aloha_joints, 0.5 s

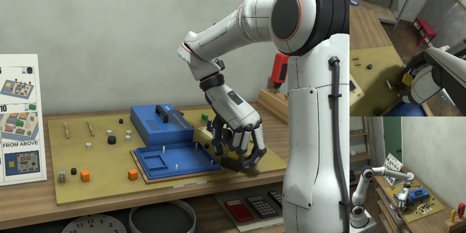R joints 14 16 100 -61 117 108, 453 -197 863, 0 -1 -100, -92 -40 0, 61, tips 22 25 176, 34 108 178, 9 108 177, -14 57 94, -30 56 84. Torso joints 346. Base. Camera -108 389 1310, 75 -52 -41, -53 -84 9
[0.239, 0.274, 1.744, -1.060, 2.037, 1.885, 0.45, 0.022, 0.025, 0.176, 0.034, 0.108, 0.178, 0.009, 0.108, 0.177, -0.014, 0.057, 0.094, -0.030, 0.056, 0.084, 0.346, 0.000, 0.000, 0.000]

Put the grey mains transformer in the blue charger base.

[0.240, 0.274, 1.750, -1.053, 2.026, 1.892, 0.45, 0.022, 0.025, 0.176, 0.034, 0.108, 0.178, 0.009, 0.108, 0.177, -0.014, 0.057, 0.094, -0.030, 0.056, 0.084, 0.346, 0.000, 0.000, 0.000]
